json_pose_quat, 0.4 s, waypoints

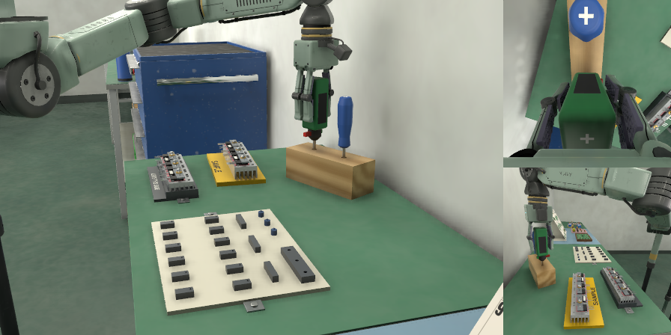R 791 101 917, 0 0 -100, -89 -46 0, 56. Base. Camera 426 -915 1130, 21 93 -30, 98 -22 -1
{"arm": {"position": [0.791, 0.101, 0.917], "rotation": [0.001, 0.853, -0.521, 0.001], "gripper": 0.056}, "base": [0.000, 0.000, 0.000]}

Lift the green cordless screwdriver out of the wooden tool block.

{"arm": {"rotation": [-0.002, 0.851, -0.525, -0.002], "gripper": 0.033}}
